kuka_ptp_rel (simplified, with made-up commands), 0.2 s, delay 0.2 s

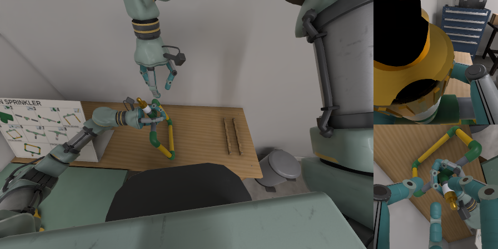R joints 129 3 -113 85 -75 93 109, 455 43 345, -2 0 -100, -37 93 1, 40, tips 0 -28 147, 24 14 146, -24 14 146. L joints 38 43 -46 103 -63 59 -147, 450 45 204, -2 -100 -6, -84 -1 55, 2, tips 0 4 140, 10 7 138, 9 -6 133. Torso joints 377. Base. Head -7 53. Camera 101 -7 603, 60 -7 -80, -12 -99 0

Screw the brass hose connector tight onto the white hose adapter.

R: GRIP(40.3)
L: GRIP(38.7)
L: SET_thumb({thumb_x 0.0, thumb_y -2.6, thumb_z 0.2})
L: SET_index({index_x -1.6, index_y 1.1, index_z -1.4})
L: SET_middle({middle_x 1.7, middle_y 1.0, middle_z -0.3})
